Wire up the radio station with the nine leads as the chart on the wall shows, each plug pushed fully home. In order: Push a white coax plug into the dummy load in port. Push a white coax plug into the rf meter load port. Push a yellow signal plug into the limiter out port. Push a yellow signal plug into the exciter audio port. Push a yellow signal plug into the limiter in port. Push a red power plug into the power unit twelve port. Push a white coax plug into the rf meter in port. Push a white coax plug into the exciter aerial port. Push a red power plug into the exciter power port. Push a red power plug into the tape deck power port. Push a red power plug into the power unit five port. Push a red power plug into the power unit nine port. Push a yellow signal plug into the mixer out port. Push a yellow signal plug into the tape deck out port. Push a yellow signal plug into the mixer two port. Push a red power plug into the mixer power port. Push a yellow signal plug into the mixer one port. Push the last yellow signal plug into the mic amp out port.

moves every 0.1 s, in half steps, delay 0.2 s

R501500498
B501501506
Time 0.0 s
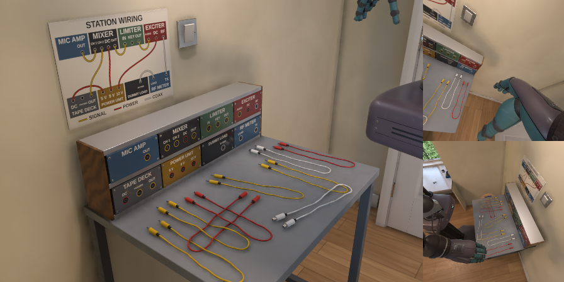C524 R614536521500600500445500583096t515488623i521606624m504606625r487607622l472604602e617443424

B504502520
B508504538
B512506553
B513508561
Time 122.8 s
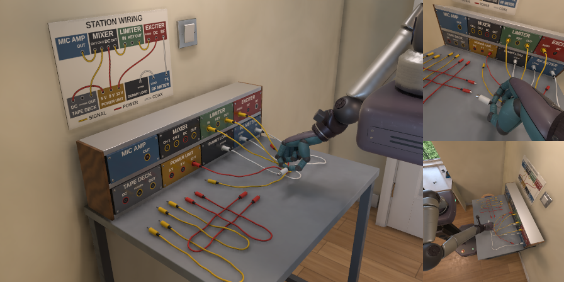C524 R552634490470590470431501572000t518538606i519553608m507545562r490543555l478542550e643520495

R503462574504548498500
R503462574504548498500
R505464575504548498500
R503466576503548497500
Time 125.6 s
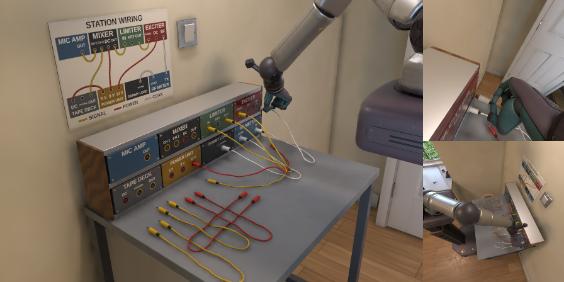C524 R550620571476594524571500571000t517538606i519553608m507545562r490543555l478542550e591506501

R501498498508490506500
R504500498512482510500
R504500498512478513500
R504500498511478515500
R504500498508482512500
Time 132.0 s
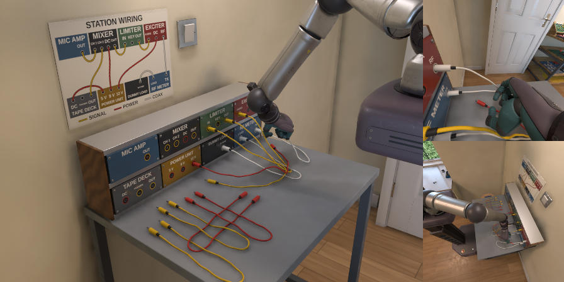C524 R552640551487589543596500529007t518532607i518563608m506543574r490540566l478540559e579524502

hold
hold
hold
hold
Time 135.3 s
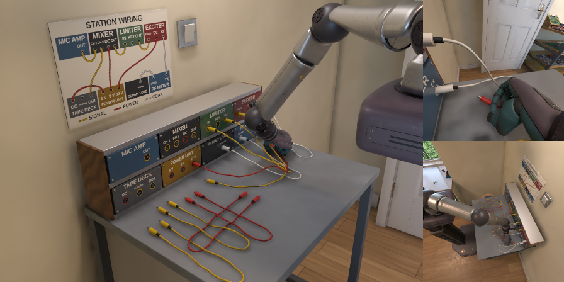C524 R554653556489589544597500525000t518538606i519552607m506543564r490541557l478542552e578536502

hold
R503498497t502521487m500501499r500502499
R505488485
R509474474
R508450475498494499500t502518489i503483488
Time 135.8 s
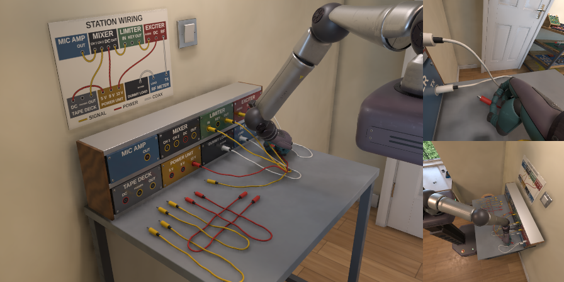C524 R554652556489589544597500525000t518538606i519552608m506545563r490542556l478542551e578535502

R506430484497488497500t502514492i503486491m500501499r500501499l500500499
R504412493493476496500t501510494i502489493e533414504
R503402497488466495500
R504394498485460495500m500500501l500500501
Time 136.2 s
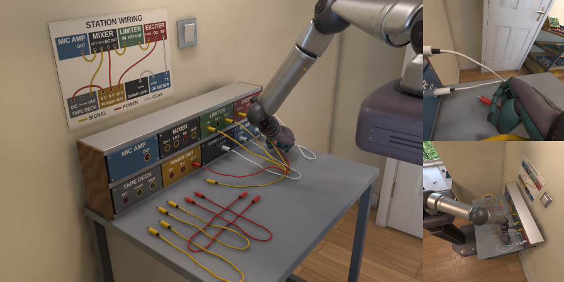C524 R555645553488589543596500528000t518538607i519553608m506546562r490543555l478542550e581525502

R503390500484456494500
R500396503484454494500
R495406506484454494500
R481426516484454494500
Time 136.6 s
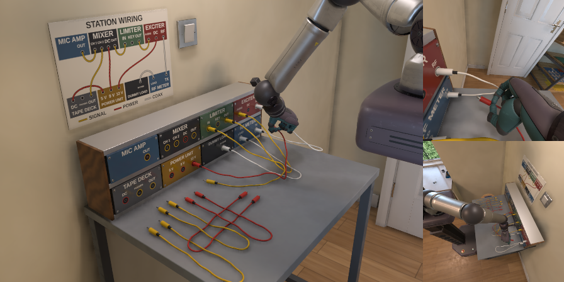C524 R555628552482593532587500549000t518538607i519553608m506546562r490543555l478542551e589506501

R464446527485454493500
R452476538487460494500
R445500543491468495500
R449518538494480498500
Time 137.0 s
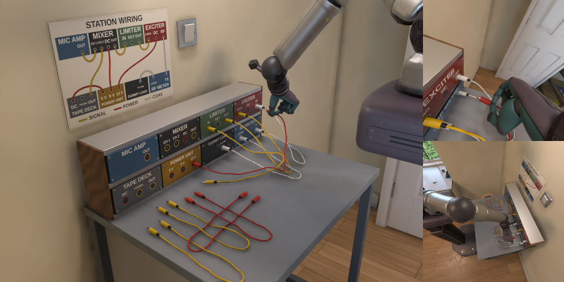C524 R551616555479596518572503570000t518538607i519553608m506546563r490543555l478542551e593498499

R459526533
R473520522
hold
R495502503
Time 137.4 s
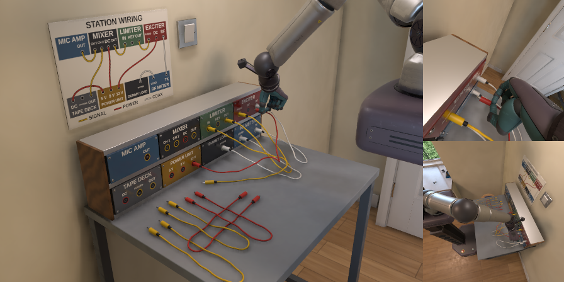C524 R543619561479597512563504577000t518538607i519553608m506546563r490543555l478542551e589504500

hold
hold
hold
hold
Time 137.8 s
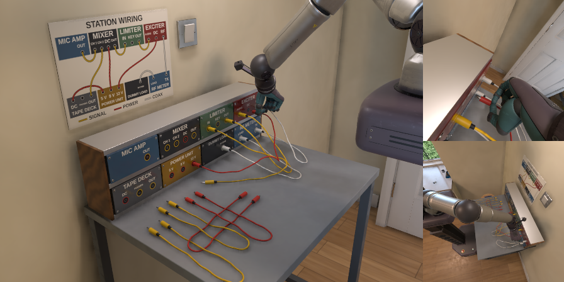C524 R542620562479597512563504577000t518538607i519553608m506546563r490543555l478542551e589505501

R498498499503506500500
R494498500503510500500
R490498502503510500500
R490498505
R492496506
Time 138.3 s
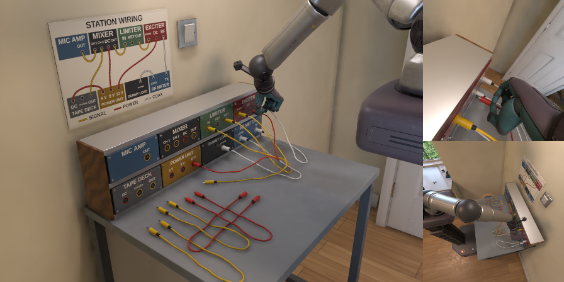C524 R541620562479597514566503575000t518538607i519553608m506546563r490543555l478542551e587506501

R493496505
R493496505
R493496505
hold
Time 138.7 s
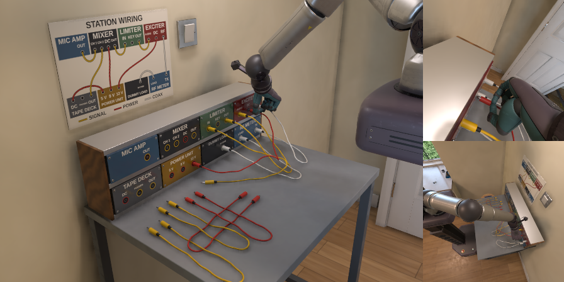C524 R540620564479597515567503574000t518538607i519553608m506546563r490543555l478542551e586507501

Rt501512493m500499500r500500501
Rt502514492i503487491l501500500
R497498500t502516490i503485489
Rt503518489i504483488
Rt503520487i504481486
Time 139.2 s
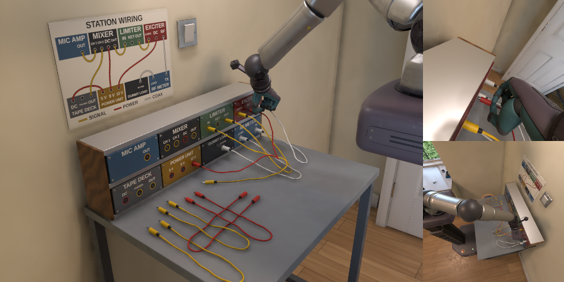C524 R540620564479597515567503574000t517538606i519553608m506545563r490543556l478542551e586507501

R493498502t504522484i505479483
R485496505t504523484
R481494507
R477492509
R475492510
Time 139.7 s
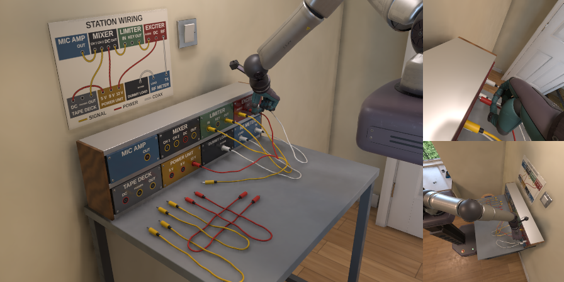C524 R539620564480597515567503574000t517538606i519553609m506545563r490543556l478542551e585508501

R474492512
R474494512
R481496510
hold
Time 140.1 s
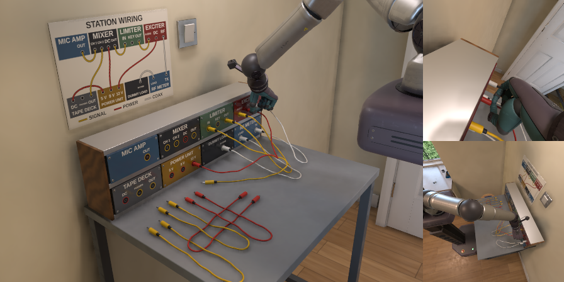C524 R538620565480597515568503574000t517539606i519553609m506545563r490543556l478542551e584509501

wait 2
R489496504t504520486i505480484m500500501l500500501
R497498500t502511493i502489492m500500504r499500503
R500498500t501498500i500504498m500499509r500496506l501499504
R498498499t501493501i499509499m500499507r500497509l501498505
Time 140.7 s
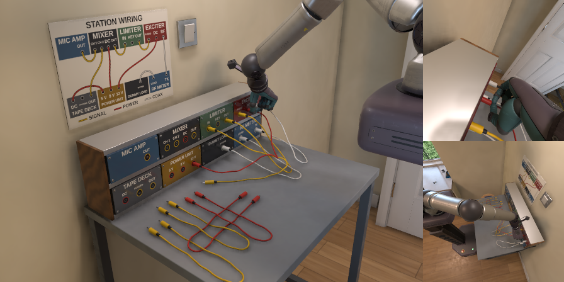C524 R538620565480597515567503574000t517539606i519553609m506545564r490543557l478542552e585508501

Rt500492501i498509499m500500506
Rt500493500i498508500m500499504
Rt500498500i499503501m500500502r500500502l500500502
R505494497i500500501m500500502
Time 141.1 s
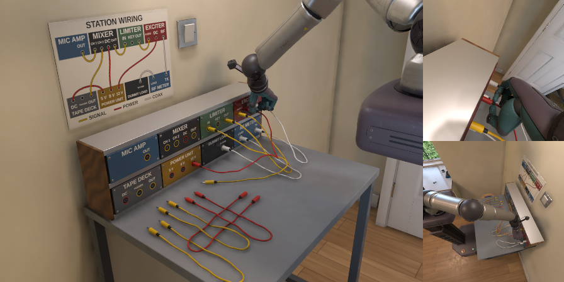C524 R537620565479597515567503574007t518532607i518563607m506544572r490540565l479540556e584508501

R511478493t500501500l500500502
R514462483i500498500e521468494
R509456455502500501500
R498462425l500499501
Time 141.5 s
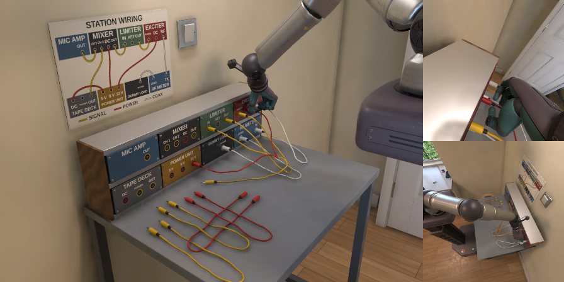C524 R538618565479597515567503574007t518532607i518563608m506543574r490540566l479540558e586506500

R475476400503502503500
R454488387505502504500
R441498381505502504500
R434500380506502505500
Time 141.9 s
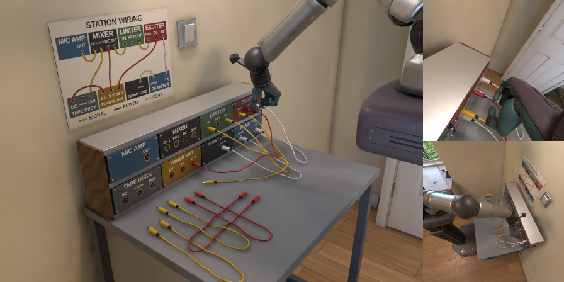C524 R537612553478596516567503574006t518532606i518562608m506543574r490540566l478539559e585498497

R434502380505504504500e442498482
R434502380505504504500e440502481
R432502382505502504500e436508480
R432502382506502505500e431510476
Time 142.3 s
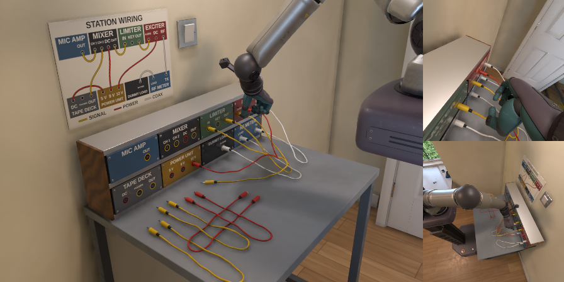C524 R526613534476595520568502573006t518532606i518562608m506543574r490540566l478539560e576496494

R434502380506502505500e428514473
R434502380506502505500
R434504380505502504500
R434506383505502504500
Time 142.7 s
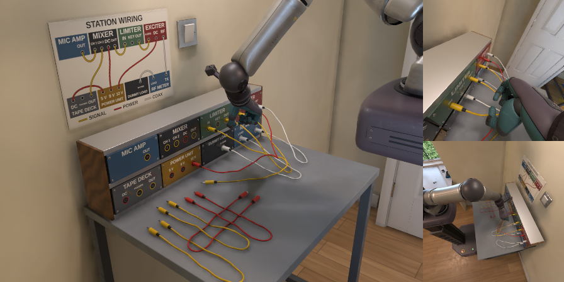C524 R515613515474594523569502572006t518532606i518562608m506543574r490540566l478539560e564498489

R435518385505502504500
R439536390506502505500
R442558398506502505500
R449578406506502505500
